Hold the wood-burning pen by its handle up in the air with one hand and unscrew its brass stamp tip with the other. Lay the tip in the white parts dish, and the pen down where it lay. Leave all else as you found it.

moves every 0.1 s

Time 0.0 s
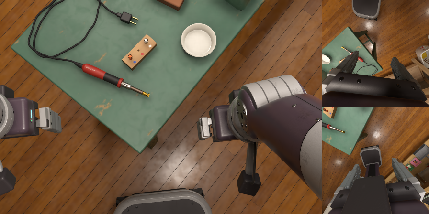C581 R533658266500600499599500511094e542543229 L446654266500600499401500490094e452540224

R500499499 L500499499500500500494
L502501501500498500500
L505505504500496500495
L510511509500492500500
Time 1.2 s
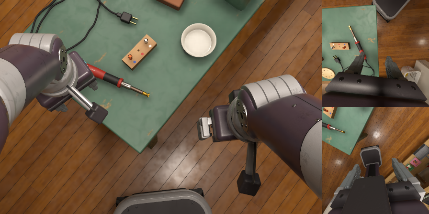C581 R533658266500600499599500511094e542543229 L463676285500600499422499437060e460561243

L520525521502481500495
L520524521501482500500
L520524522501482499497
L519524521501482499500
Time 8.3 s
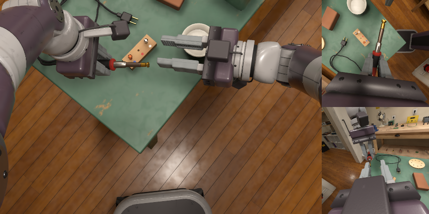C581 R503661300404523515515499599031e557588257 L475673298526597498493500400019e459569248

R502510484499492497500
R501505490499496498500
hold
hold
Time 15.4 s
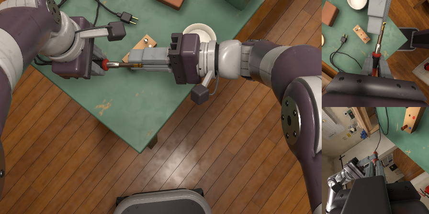C581 R488669301403524507520593468009e547595262 L472674298523597499493500400019e459569248

R500500498494501500500 L500499499500500500500
R500500498489503501500
L499499499
hold
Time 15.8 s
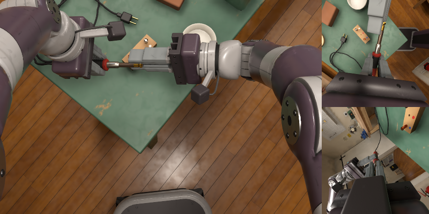C581 R488669301403523507519591463009e547595263 L472674298523597498493500400019e458570248

hold
hold
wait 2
R500499499500500500515
hold
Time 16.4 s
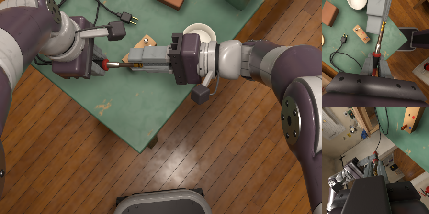C581 R488669301403523507519591463024e547595263 L472674298523597499493500400019e459570248

hold
hold
R500499498499500500500
R501499498495501500500
R503498498491503500500
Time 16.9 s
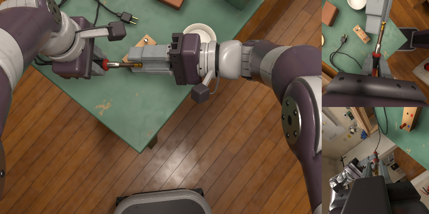C581 R489669301403524507519589458024e547595263 L472674298523597499493500400019e459569248

R505497497487504500500
R506497497485504500500
R505498497486503500500
R504498498488503500500
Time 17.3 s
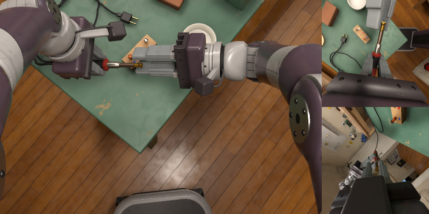C581 R491668300404525507516578440024e548593263 L472674298523597499493500400019e459569248

R503498498493502500500
hold
R500499499
hold
R499499499500501500500
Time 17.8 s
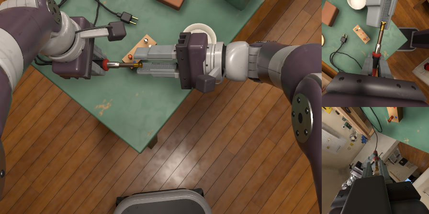C581 R491668300404525508515576437024e549592263 L472674298523597499493500400019e459570248

R498501500501504497500
R497502501502508494500
R497503500502511493500
R498503500502510493500
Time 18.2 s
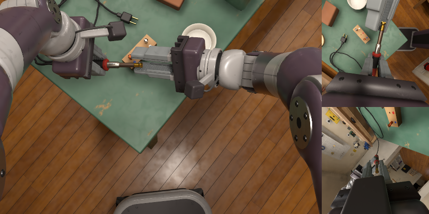C581 R490669300408533520513576437024e547588261 L472674298523597499493500400019e459570248

R499502499501506495500
hold
R500500499
R500500499500500500476
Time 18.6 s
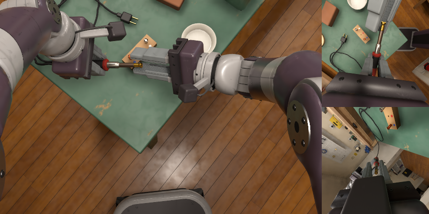C581 R490670301409535523513576437022e545585260 L472674298523597499493500400019e459570248

hold
hold
hold
R499499499
R495500499 L502498499500500499500
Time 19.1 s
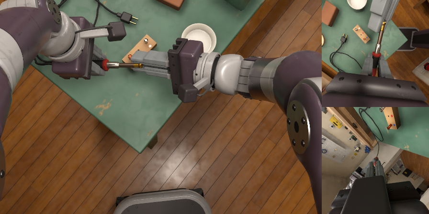C581 R490670301409535524513576437009e545585260 L472674298523597499493500400019e459570248

R491501500 L505497499500500498500
R489502500 L508496498500500497500
R488503500 L510495498
R488503500 L511495498
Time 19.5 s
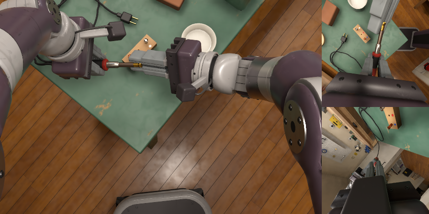C581 R489670301409535523513576437009e545586260 L472674298522598499494500400019e459569248

hold
hold
L515495498500502495500
L519494497499502494500
R500499499500500500500 L500499499500500500500
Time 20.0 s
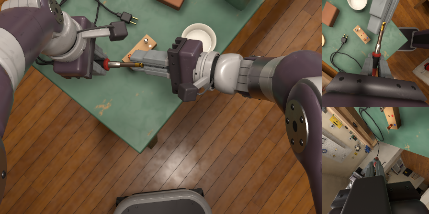C581 R490670301409535523513576436009e545586260 L473674298523597499493500400019e459569248

R499499499 L499499499
hold
hold
hold
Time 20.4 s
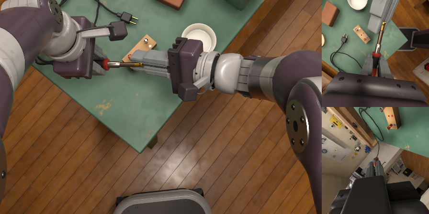C581 R490670301409535523513576436009e545586260 L473674298522597499493501400019e459569248

R496500499 L504498498500500498500
R492501499 L508497498500501497500
R489502500 L510496498500501496500
R486503500 L512495498499501496500
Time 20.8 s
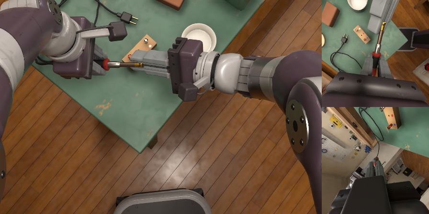C581 R490670301409534523513576436009e545586260 L473674298523597499493501400019e459569248

L513495498
R500499499500500500500 L500499499500500500500
hold
hold
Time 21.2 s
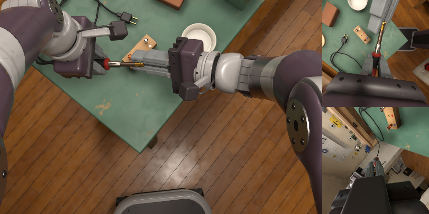C581 R490670301409534523512576436009e545586261 L473674299523597499493501400019e459569248

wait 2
R499499499
R496500499 L504498498500500499500
R492501499 L507497498500501497500
R490501500 L509496498500501496500
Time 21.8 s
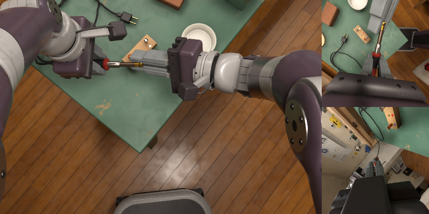C581 R490670301409534523512576436009e545587261 L473674299523597499493501400019e459569248

R487502500 L511496498499501496500
hold
R500499499500500500500 L500499499500500500500
hold
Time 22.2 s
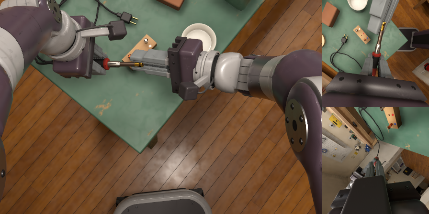C581 R490670301409534522512576436009e546587261 L473674299523597499493501400019e459570248

hold
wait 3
R497500499 L503498498500500499500
R494501499 L505497498500500498500
R491501499 L507497498500501497500
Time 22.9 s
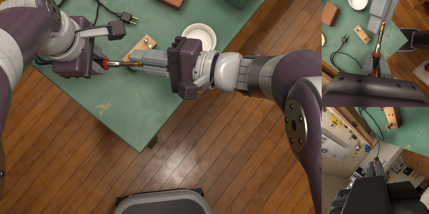C581 R489670301409534522512576436009e545587261 L472674299523597499494501400019e459570248

R490502500 L509496498
R490502500
hold
L509496498499501496500
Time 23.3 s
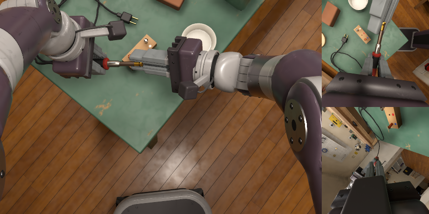C581 R489670301408533522512576436009e545587261 L472674299523597499493501400019e459569248

hold
hold
R488503499 L510496498
L511496497500501496500
hold
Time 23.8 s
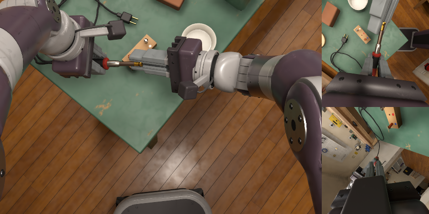C581 R489670301408533522512576436009e545587261 L472674299523597499493501400019e459570248

R487503500
R487503500
R500499499500500500500 L500499499500500500500
hold
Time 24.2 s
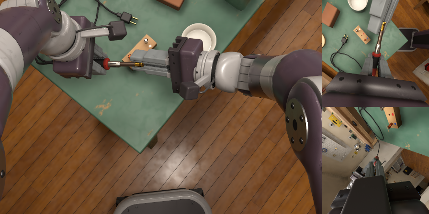C581 R490670301408533522512576436009e546587261 L473674299523597499493501400019e459570248

hold
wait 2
R496500499 L503498498500500499500
R493501499 L506497498500501497500
R491501500 L508496498
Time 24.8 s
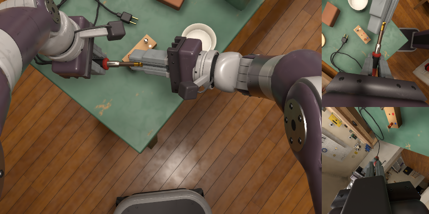C581 R489670301408533522512576436009e545587261 L472674299524597499493501400019e458570248

R489502500 L510496498500501496500
hold
hold
hold
R488500502524495497500
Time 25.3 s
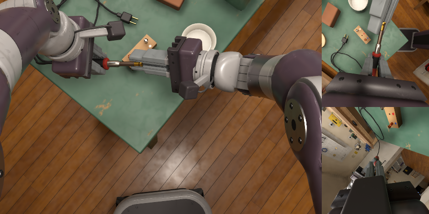C581 R489670301408533522512576436009e545587261 L472674299524597500493501400019e458570248

R487496503547490496500
R487495502553488495500
R487496501547490495500
R488498500529494497500
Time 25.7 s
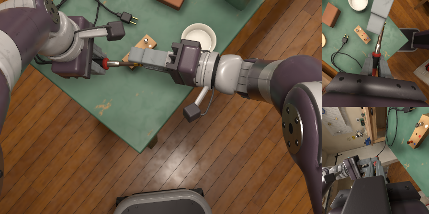C581 R489667302406522525522597500010e546591260 L472674299524597500493502400019e458570248

R488500499511498499500
hold
hold
R488499499524495498500
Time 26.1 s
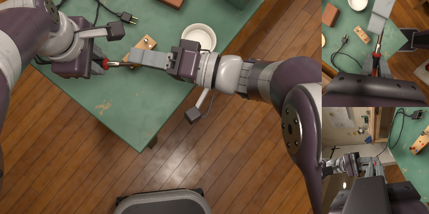C581 R489667302405520525523597510009e546592260 L472674299524597500493502400019e458570248

R487496498544490497500
R488497498534493498500
R488500498
R488502499503500500500
